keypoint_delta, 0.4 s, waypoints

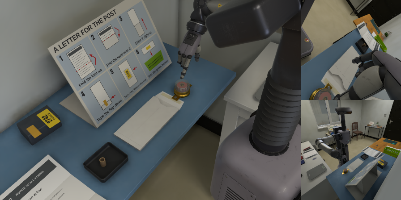R 101 701 825, 0 100 1, -56 0 -83, 61, tips 12 -11 103, 13 89 104, 5 36 62, -8 34 56. Base. Camera 846, -3 72 70, 100 4 0

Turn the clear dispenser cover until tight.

R504488493496500505504498489t500499500i500500500m500500500r500500500
